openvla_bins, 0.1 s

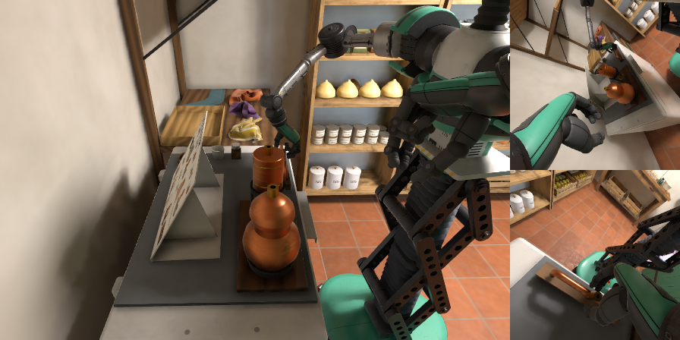R 108 -64 1222, -24 81 54, 97 19 15, 31, tips 15 23 124, 23 69 125, 6 69 125, -10 40 66, -21 39 59. L 199 -4 412, -41 82 40, 29 53 -80, 22, tips 15 -28 124, 24 -65 125, 7 -65 125, -10 -40 66, -21 -39 60. Base. Camera 1564, 0 -83 -55

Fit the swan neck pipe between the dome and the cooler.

128 128 128 128 128 128 63 128 129 128 128 127 128 128 127 128 128 128 128 128 128 128 128 128 128 128 128 128 57 128 128 128 128 128 128 128 128 128 128 128 128 128 128 128 128 128 128
